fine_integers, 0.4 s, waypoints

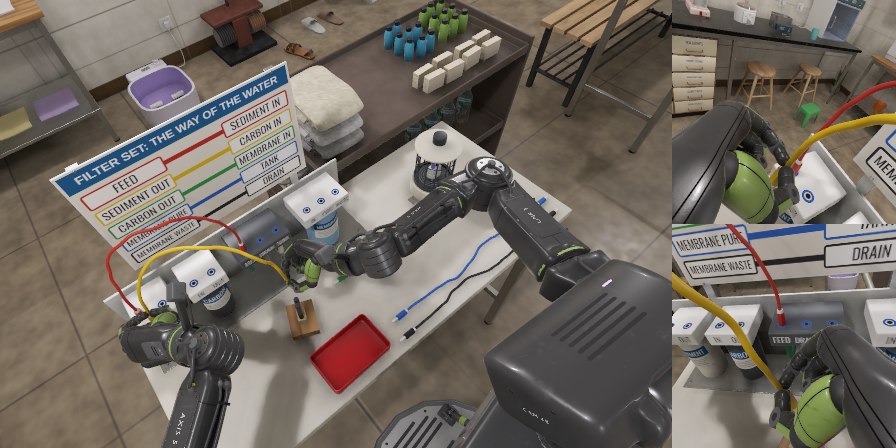R 509 38 199, 23 67 -70, 95 -30 1, 0, tips 17 35 107, 19 50 108, 7 45 62, -11 43 56, -22 42 51. L 629 264 249, 78 -26 -57, -35 -93 -6, 0, tips 18 -35 107, 19 -50 108, 6 -45 62, -10 -44 56, -22 -42 51. Base. Camera 132 219 947, 43 -38 -82, -73 -68 -7
50912,3784,19854,-20539,-15116,-8699,0,1711,3499,10699,1923,5004,10839,691,4527,6246,-1055,4280,5550,-2248,4227,5069,62948,26418,24902,26399,-5222,13914,0,1752,-3457,10742,1938,-4960,10830,640,-4534,6250,-979,-4355,5618,-2168,-4223,5094,0,0,0

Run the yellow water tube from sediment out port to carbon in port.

56242,7479,19982,-19099,-13494,-10653,20,2110,6006,8977,2522,2731,8821,690,4530,6263,-978,4239,5503,-2207,4220,5095,64471,27433,22665,25891,-3895,14586,129,1876,-4902,9919,2239,-3752,9899,634,-4543,6259,-984,-4354,5605,-2130,-4224,5113,-14,-52,-3
